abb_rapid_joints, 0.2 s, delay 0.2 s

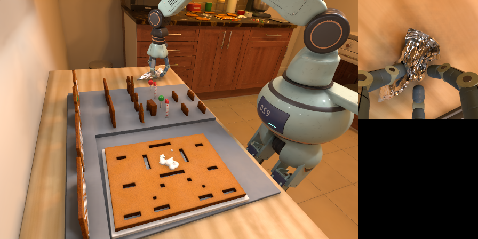R joints 48 56 77 5 43 -161, 389 -460 27, 0 -1 -100, -33 94 -1, 32, tips 0 -27 146, 20 12 147, -18 11 147. Torso joints 311. Base. Camera 706 514 447, -36 -75 -55, -92 37 10
MoveAbsJ [48.5,55.5,77.1,4.9,43.4,-161.5], vmax, fine, tool0;
g_MoveTo 31.6;
Set_thumb [0.0,-27.1,146.0];
Set_index [19.7,11.6,147.1];
Set_middle [-18.3,11.1,147.3];
Set_torso [310.8];
Set_base [0.0,0.0,0.0];

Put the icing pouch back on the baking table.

MoveAbsJ [48.4,55.8,76.9,5.0,43.5,-161.5], vmax, fine, tool0;
g_MoveTo 72.5;
Set_thumb [0.0,-48.2,146.1];
Set_index [36.3,20.6,146.2];
Set_middle [-35.7,20.9,146.9];
Set_base [-0.1,0.0,0.0];
